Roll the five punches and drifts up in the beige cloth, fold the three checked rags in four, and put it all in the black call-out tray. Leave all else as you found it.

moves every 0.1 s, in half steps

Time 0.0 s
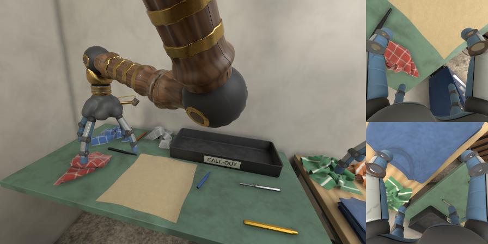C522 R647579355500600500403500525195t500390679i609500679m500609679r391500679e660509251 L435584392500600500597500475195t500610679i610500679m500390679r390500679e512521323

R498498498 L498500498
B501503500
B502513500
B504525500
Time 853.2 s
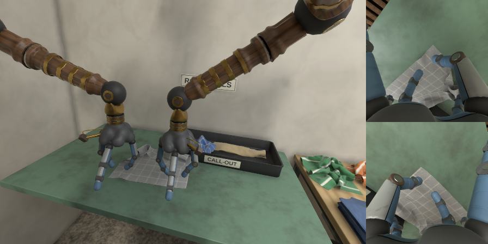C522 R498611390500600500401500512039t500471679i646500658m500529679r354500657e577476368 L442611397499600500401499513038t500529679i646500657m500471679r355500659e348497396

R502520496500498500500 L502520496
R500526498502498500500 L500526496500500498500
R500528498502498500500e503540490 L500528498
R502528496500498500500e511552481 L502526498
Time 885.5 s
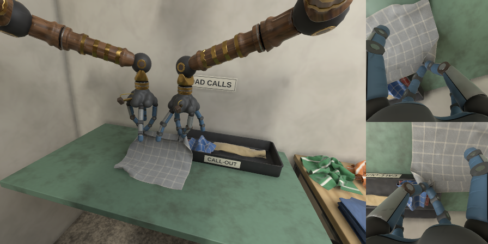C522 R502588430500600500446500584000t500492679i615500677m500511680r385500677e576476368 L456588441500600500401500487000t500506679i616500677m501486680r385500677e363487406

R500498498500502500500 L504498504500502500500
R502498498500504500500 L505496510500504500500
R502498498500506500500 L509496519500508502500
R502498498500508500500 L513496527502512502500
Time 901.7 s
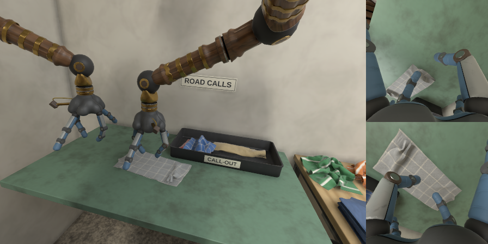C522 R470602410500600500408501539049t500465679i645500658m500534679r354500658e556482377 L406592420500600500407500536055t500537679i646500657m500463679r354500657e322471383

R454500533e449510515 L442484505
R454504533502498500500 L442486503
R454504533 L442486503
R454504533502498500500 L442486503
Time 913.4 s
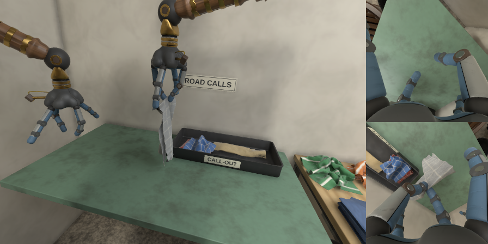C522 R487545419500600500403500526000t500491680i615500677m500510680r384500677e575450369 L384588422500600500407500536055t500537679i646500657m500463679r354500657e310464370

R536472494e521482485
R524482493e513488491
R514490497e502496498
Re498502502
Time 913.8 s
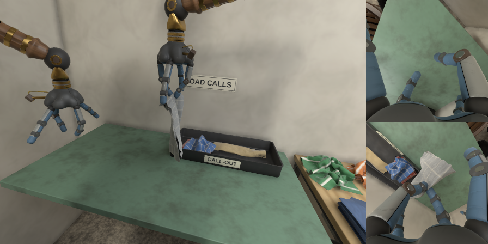C522 R492541419500600500403500525000t500491680i615500677m500510680r384500677e579447366 L384588422500600500407500536055t500537679i646500657m500463679r354500657e310464370

hold
hold
hold
hold
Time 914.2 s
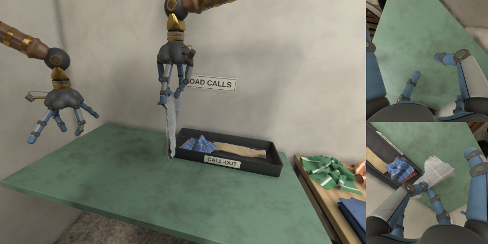C522 R491541419500600500403500525000t500491680i615500677m500510680r384500677e579447366 L384588422500600500407500536055t500537679i646500657m500463679r354500657e310464370

hold
hold
hold
hold
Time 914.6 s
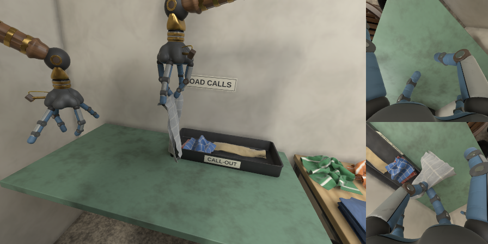C522 R492541419500600500403501525000t500491680i615500677m500510680r384500677e579447366 L384588422500600500407500536055t500537679i646500657m500463679r354500657e310464370

hold
hold
hold
hold
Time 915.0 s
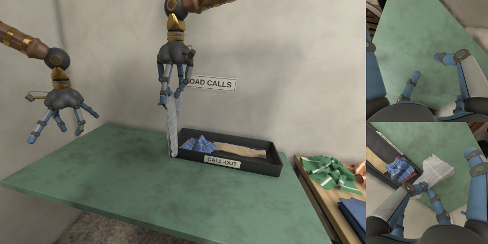C522 R492541419500600500403501525000t500491680i615500677m500510680r384500677e579447366 L384588422500600500407500536055t500537679i646500657m500463679r354500657e310464370

hold
hold
hold
hold
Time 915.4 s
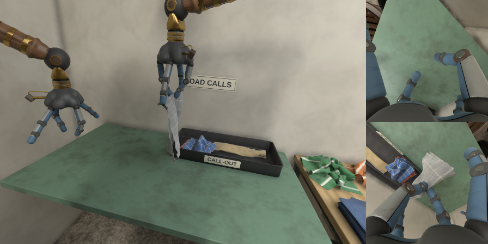C522 R492541419500600500403501525000t500491680i615500677m500510680r384500677e579447366 L384588422500600500407500536055t500537679i646500657m500463679r354500657e310464370

hold
hold
hold
hold
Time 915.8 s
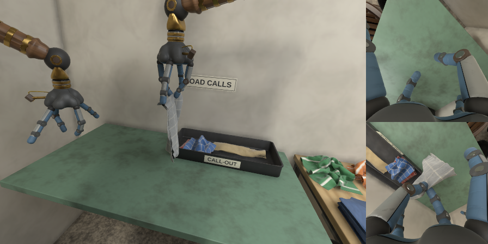C522 R492541419500600500403501525000t500491680i615500677m500510680r384500677e579447366 L384588422500600500407500536055t500537679i646500657m500463679r354500657e310464370

hold
hold
hold
hold
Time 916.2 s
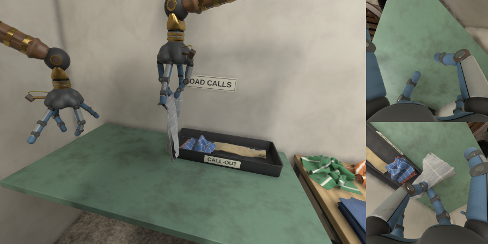C522 R491541419500600500403501525000t500491680i615500677m500510680r384500677e579447366 L384588422500600500407500536055t500537679i646500657m500463679r354500657e310464370

hold
hold
hold
hold
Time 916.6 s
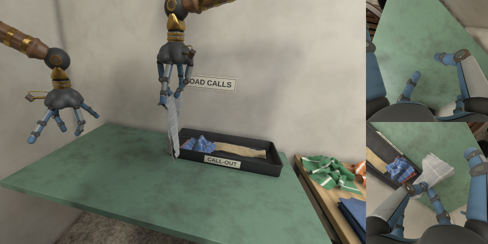C522 R491541419500600500403501525000t500491680i615500677m500510680r384500677e579447366 L384588422500600500407500536055t500537679i646500657m500463679r354500657e310464370

hold
hold
hold
hold
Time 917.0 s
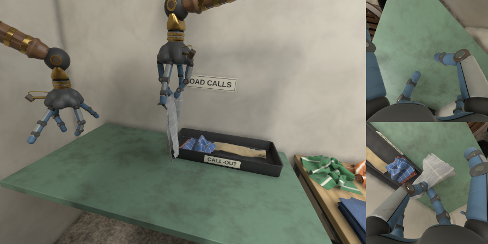C522 R492541419500600500403501525000t500491680i615500677m500510680r384500677e579447366 L384588422500600500407500536055t500537679i646500657m500463679r354500657e310464370

hold
hold
hold
hold
hold
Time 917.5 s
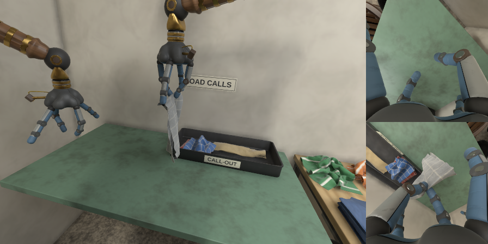C522 R492541419500600500403501525000t500491680i615500677m500510680r384500677e579447366 L384588422500600500407500536055t500537679i646500657m500463679r354500657e310464370

R512496497
R526492495
R542486496500500502500
R554484499e531492476
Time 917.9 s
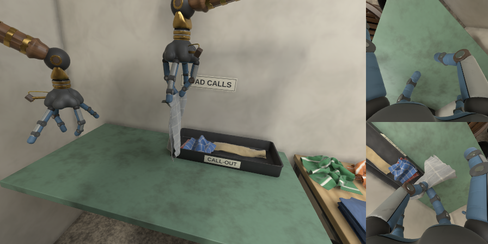C522 R496540419500600500403500525000t500491680i615500677m500510680r384500677e583447364 L384588422500600500407500536055t500537679i646500657m500463679r354500657e310464370

R558484501e529490476
R556484503e527494478
R556486507e525500479
R557488511e523498479
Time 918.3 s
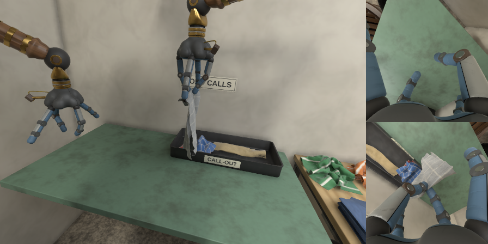C522 R509537420500600500403500525000t500491680i615500677m500510680r384500677e590444357 L384588422500600500407500536055t500537679i646500657m500463679r354500657e310464370

R557492513e521500481
R557494515e519502483
R553496519e515504487
R551498525
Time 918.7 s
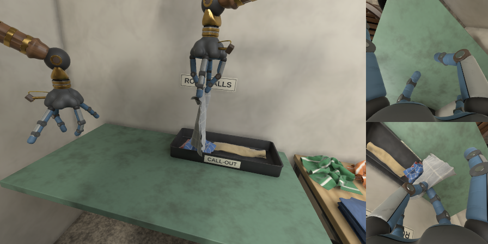C522 R522536425499600499403500525000t500491680i615500677m500510680r384500677e595444353 L384588422500600500407500536055t500537679i646500657m500463679r354500657e310464370

R548498531
R548500533
R546500533
R546498535e496506506
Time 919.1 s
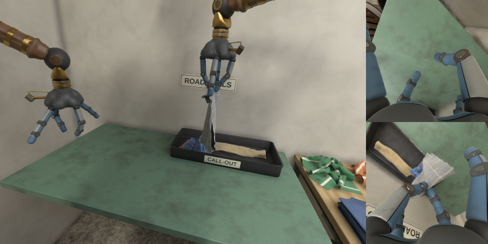C522 R532536433499600499403500525000t500491680i615500677m500510680r384500677e597447352 L384588422500600500407500536055t500537679i646500657m500463679r354500657e310464370

R546498535e494504508
R544498535e494508508
R544502533e496514506
R546506533e494514508
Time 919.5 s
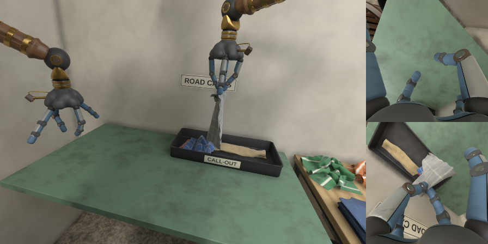C522 R542536441499600499403500525000t500491680i615500677m500510680r384500677e596448353 L384588422500600500407500536055t500537679i646500657m500463679r354500657e310464370

R546514529
R543522524
R529524516
R518522505
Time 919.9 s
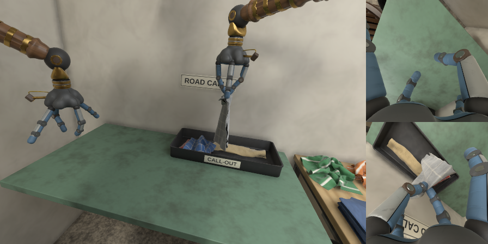C522 R550541446499600499403500525000t500491680i615500677m500510680r384500677e596452354 L384588422500600500407500536055t500537679i646500657m500463679r354500657e310464370

hold
R502502496
R500498498
hold
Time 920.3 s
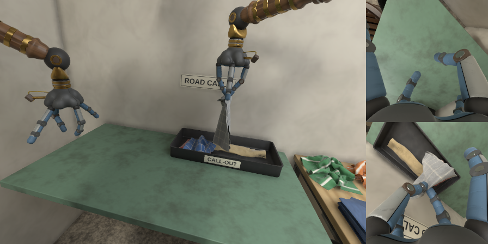C522 R550542447500600500403500525000t500491680i615500677m500510680r384500677e596453354 L384588422500600500407500536055t500537679i646500657m500463679r354500657e310464370

hold
hold
hold
hold
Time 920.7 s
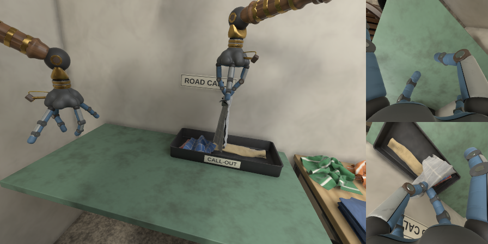C522 R550542447500600500403500525000t500491680i615500677m500510680r384500677e596453354 L384588422500600500407500536055t500537679i646500657m500463679r354500657e310464370

hold
hold
hold
hold
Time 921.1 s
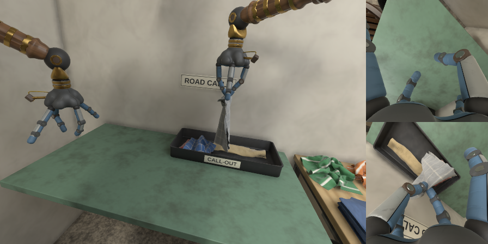C522 R550542447500600500403500525000t500491680i615500677m500510680r384500677e596453354 L384588422500600500407500536055t500537679i646500657m500463679r354500657e310464370

hold
hold
hold
hold
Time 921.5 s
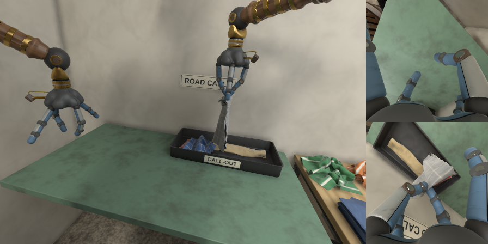C522 R550542447500600500403500525000t500491680i615500677m500510680r384500677e596453354 L384588422500600500407500536055t500537679i646500657m500463679r354500657e310464370

hold
hold
hold
hold
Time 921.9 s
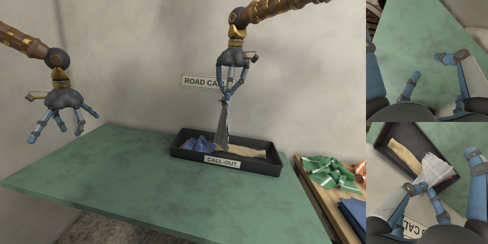C522 R550542447500600500403500525000t500491680i615500677m500510680r384500677e596453354 L384588422500600500407500536055t500537679i646500657m500463679r354500657e310464370

hold
hold
R506506494
R512516493
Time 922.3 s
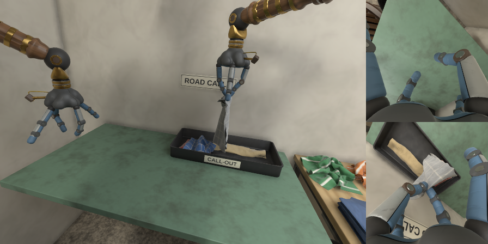C522 R551543446500600500403500525000t500491680i615500677m500510680r384500677e596453353 L384588422500600500407500536055t500537679i646500657m500463679r354500657e310464370

R523526491502498500500e504514498
R529532490
R533534490
R533536488
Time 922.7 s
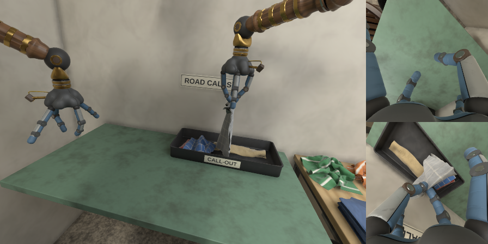C522 R557551445500600500403500524000t500491680i615500677m500510680r384500677e599456351 L384588422500600500407500536055t500537679i646500657m500463679r354500657e310464370

R531534488
R533534490
R533534490e506516494
R533534490
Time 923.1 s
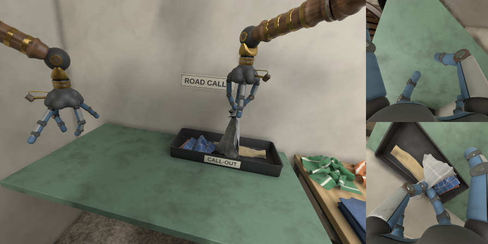C522 R564559443500600500403500524000t500491680i615500677m500510680r384500677e601461349 L384588422500600500407500536055t500537679i646500657m500463679r354500657e310464370

R533534490
R533534488
R535532488
R535532488
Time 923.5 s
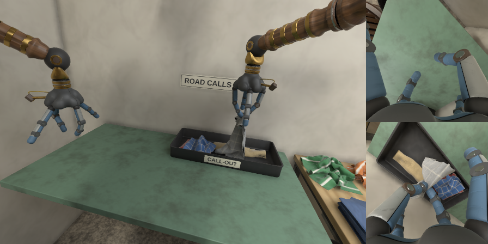C522 R570566442500600500403500524000t500491680i615500677m500510680r384500677e603465346 L384588422500600500407500536055t500537679i646500657m500463679r354500657e310464370

R535532488
R535532488e502518496
R535532488
R537528490
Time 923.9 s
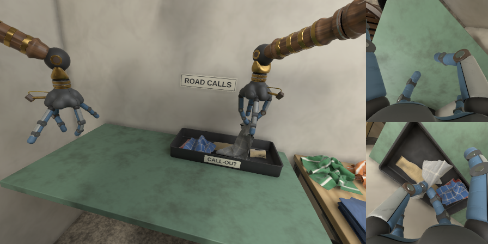C522 R579574439500600500403500524000t500491680i615500677m500510680r384500677e605469343 L384588422500600500407500536055t500537679i646500657m500463679r354500657e310464370

R537528488
R537528488
R539530488
R539528488e500516496
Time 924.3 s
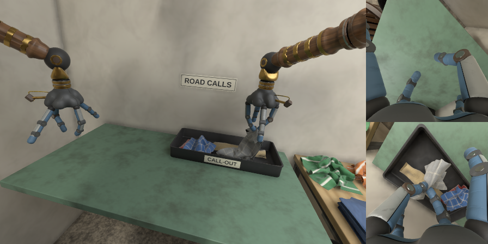C522 R586580438500600500403500524000t500491680i615500677m500510680r384500677e607474340 L384588422500600500407500536055t500537679i646500657m500463679r354500657e310464370

R537526488
R539524488
R539526486
R539526488
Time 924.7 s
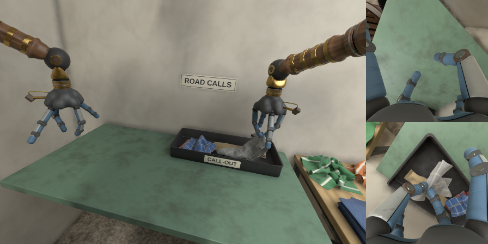C522 R596587435500600500403499524000t500491680i615500677m500510680r384500677e608477338 L384588422500600500407500536055t500537679i646500657m500463679r354500657e310464370

R539524488
R539522488e498516498
R531518490e496510502
R521510491
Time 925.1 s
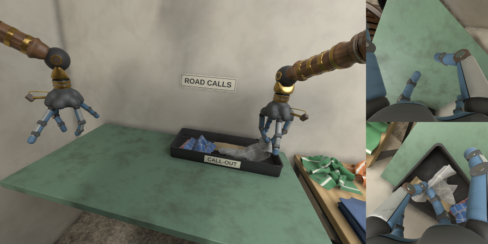C522 R603591433499600500403499524000t500491680i615500677m500510680r384500677e609480336 L384588422500600500407500536055t500537679i646500657m500463679r354500657e310464370

R510504495
hold
hold
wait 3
R494488498
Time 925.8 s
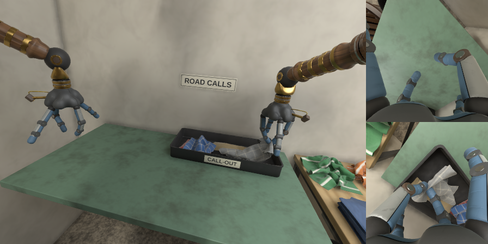C522 R604592433500600500403500524000t500491680i615500677m500510680r384500677e609481336 L384588422500600500407500536055t500537679i646500657m500463679r354500657e310464370

R490476499
R484462501
R480452503500502500500
R478448503
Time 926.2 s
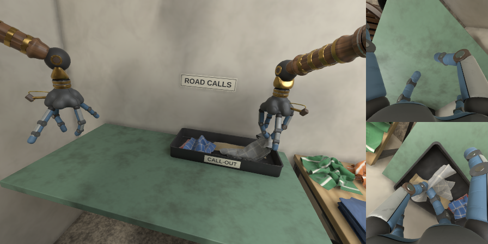C522 R601585434500600501403500525000t500491680i615500677m500510680r384500677e610477335 L384588422500600500407500536055t500537679i646500657m500463679r354500657e310464370

R478448503e497470510
R476448503e495468516
R476448503
R476448503500502500500
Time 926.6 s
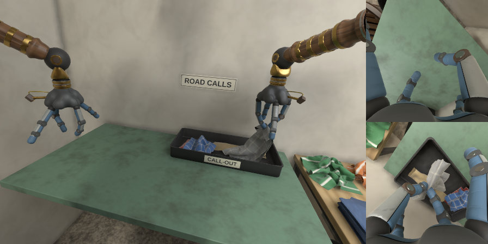C522 R596575435500600501403500525000t500491680i615500677m500510680r384500677e611469336 L384588422500600500407500536055t500537679i646500657m500463679r354500657e310464370

R476448505500504500500
R476450503498504500500
R476450505498504500500e489472515
R476450505500504500500e491470516
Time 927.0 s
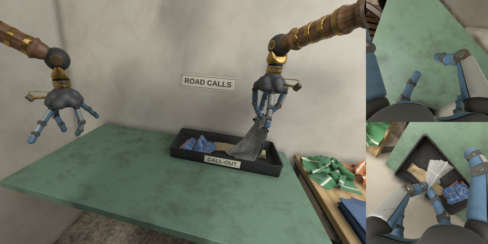C522 R591564436501600500404501528000t500491680i615500677m500510680r384500677e610463337 L384588422500600500407500536055t500537679i646500657m500463679r354500657e310464370

R474450505500504502500e491478512
R476448503500504502500e491476512
R480448503500506500500
R486462501500514500500
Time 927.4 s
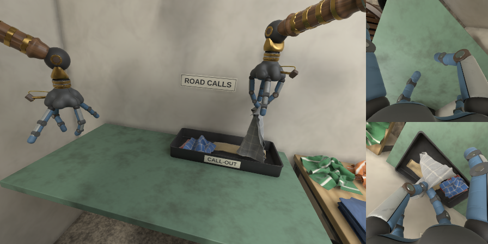C522 R585551438501600500405500532000t500491680i615500677m500510680r384500677e609456338 L384588422500600500407500536055t500537679i646500657m500463679r354500657e310464370

R490478499500524502500
R496482500500528502500
R498482500500526500500
R496480500500526500500
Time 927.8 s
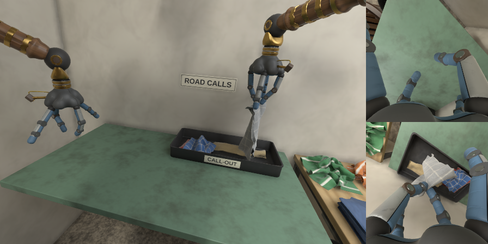C522 R583547438500600500413500550000t500491680i615500677m500510680r384500677e609454338 L384588422500600500407500536055t500537679i646500657m500463679r354500657e310464370

R496482498500526500500e491486510
R496484498500526500500
R496486500500526500500
R500486500500526500500
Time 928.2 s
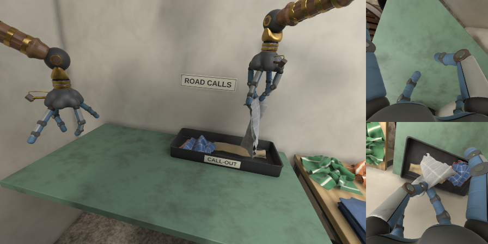C522 R582544439500600500425500566000t500491680i615500677m500510680r384500677e608451339 L384588422500600500407500536055t500537679i646500657m500463679r354500657e310464370

R500488498500526500500
R500490498500528500500
R500494498500528500500
R500496500500526500500e491496510
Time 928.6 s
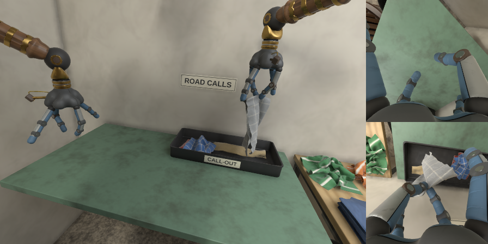C522 R582542439500600500441500581000t500491680i615500677m501510680r384500677e608450339 L384588422500600500407500536055t500537679i646500657m500463679r354500657e310464370

R500496500500526500500
R502494500500526500500
R502496500500526500500
R502498500502526502500
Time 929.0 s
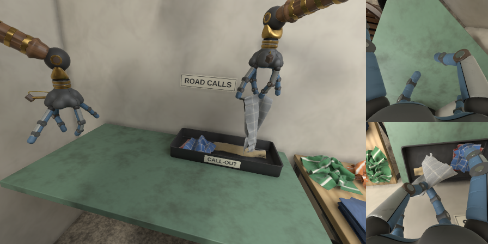C522 R582541440501600500458501591000t500491680i615500677m501510680r384500677e607449340 L384588422500600500407500536055t500537679i646500657m500463679r354500657e310464370

R502498500502526500500
R502496502500526500500e489498515
R502496504500526500500
R502496504500526500500
